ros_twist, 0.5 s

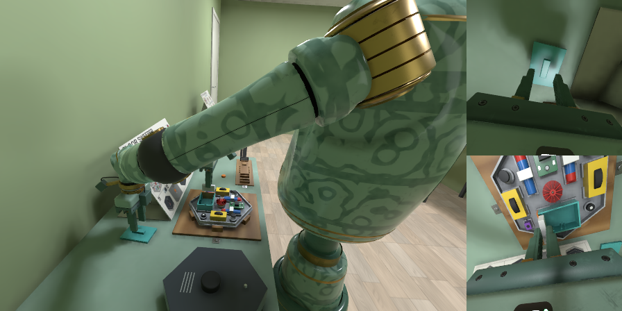R 412 -55 103, 1 0 -100, -28 96 0, 9. L 533 180 50, 0 0 -100, 25 -97 0, 36. Base. Camera 81 569 512, 33 -86 -38, -92 -38 6

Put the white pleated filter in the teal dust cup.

right_twist: {linear: {x: -0.004, y: 0.014, z: -0.010}, angular: {x: 0.00, y: 0.00, z: 0.10}}
right_gripper: {position: 0.000}
left_twist: {linear: {x: 0.000, y: 0.000, z: 0.000}, angular: {x: 0.00, y: 0.00, z: 0.00}}
left_gripper: {position: 0.036}
cmd_vel: {linear: {x: 0.000, y: 0.000}, angular: {z: 0.000}}
